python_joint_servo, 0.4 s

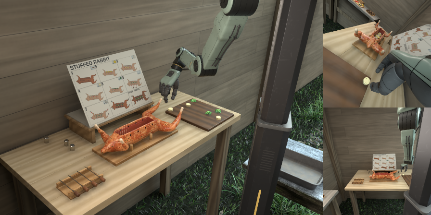R joints 58 30 58 32 -109 -120, 415 -370 88, 0 1 -100, 41 91 1, 22, tips 19 28 148, 20 85 151, 8 52 90, -14 48 79. Torso joints 831. Base. Camera -15 1236 839, 25 -86 -44, -95 -30 4
arm.servo_j([1.020, 0.531, 1.009, 0.557, -1.897, -2.086])
arm.gripper.move(0.022)
arm.move_thumb(0.019, 0.028, 0.148)
arm.move_index(0.020, 0.085, 0.151)
arm.move_middle(0.008, 0.052, 0.090)
arm.move_ring(-0.014, 0.048, 0.079)
torso.move(0.831)
base.move(0.000, 0.000, 0.000)

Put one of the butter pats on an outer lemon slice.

arm.servo_j([1.029, 0.528, 0.925, 0.541, -1.827, -2.141])
arm.gripper.move(0.021)
